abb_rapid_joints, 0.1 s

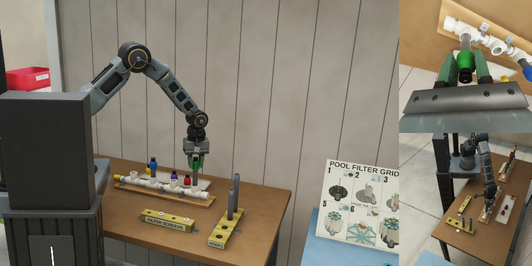R joints 68 39 102 0 39 -78, 232 -430 168, 0 0 -100, -18 98 0, 31. Torso joints 590. Base. Camera -1204 -368 774, 95 -5 -31, -4 -100 3
MoveAbsJ [68.1,38.8,102.4,-0.3,38.6,-78.1], vmax, fine, tool0;
g_MoveTo 31.0;
Set_torso [590.1];
Set_base [0.0,0.0,0.0];

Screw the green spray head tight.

MoveAbsJ [68.2,39.0,102.2,0.3,38.6,-49.7], vmax, fine, tool0;
g_MoveTo 26.8;
